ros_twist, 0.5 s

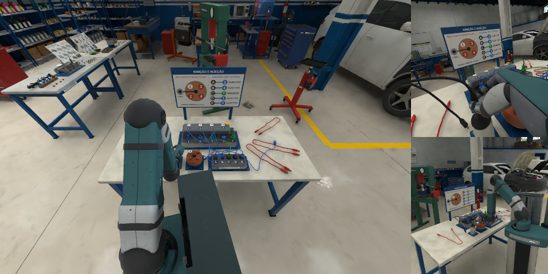R -12 -507 953, 37 -74 -55, -83 -54 16, 3, tips 18 34 124, 16 59 125, 7 45 63. Base. Head -103 45. Camera -78 94 1628, -16 -69 -71, -98 22 0

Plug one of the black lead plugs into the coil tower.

twist: {linear: {x: 0.000, y: 0.000, z: 0.000}, angular: {x: 0.00, y: 0.00, z: 0.00}}
gripper: {position: 0.000}
thumb: {thumb_x: -0.002, thumb_y: 0.001, thumb_z: 0.000}
index: {index_x: 0.000, index_y: -0.001, index_z: -0.001}
middle: {middle_x: 0.000, middle_y: 0.000, middle_z: 0.000}
cmd_vel: {linear: {x: 0.000, y: 0.000}, angular: {z: 0.000}}
head: {pan: 0.00, tilt: 0.00}
